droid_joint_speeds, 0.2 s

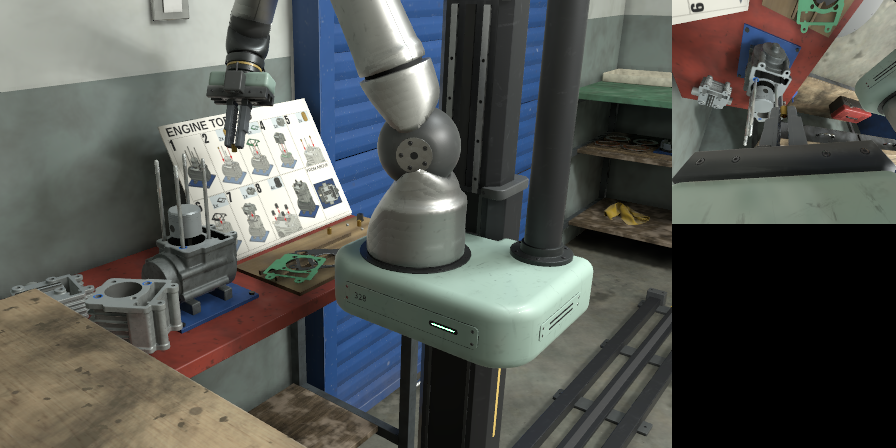R joints 63 20 -44 116 35 77 28, 61 -374 1008, 44 23 -87, -46 89 0, 9. Torso joints 501. Base. Camera 806 510 1273, -71 -62 -35, -65 76 -1

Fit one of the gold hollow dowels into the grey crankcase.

[-0.28, 0.11, 0.27, -0.39, -0.05, 0.23, 0.08, 1.00, 0.000, 0.000, 0.000, 0.00]
